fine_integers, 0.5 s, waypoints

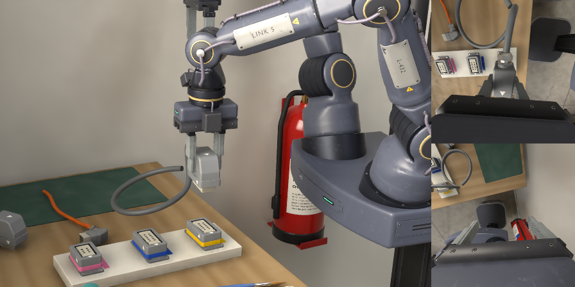R 388 -219 350, 0 0 -100, 0 -100 0, 110. L 486 117 181, 0 0 -100, -100 0 0, 40. Camera 905 1318 677, -32 -88 -34, -94 33 3
38832,-21941,34970,-31410,7,35,11000,48570,11676,18122,-22243,22169,-12,3973

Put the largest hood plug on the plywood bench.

38797,-21912,34937,-31412,8,16,11000,49060,10643,19522,-22256,22187,21,0
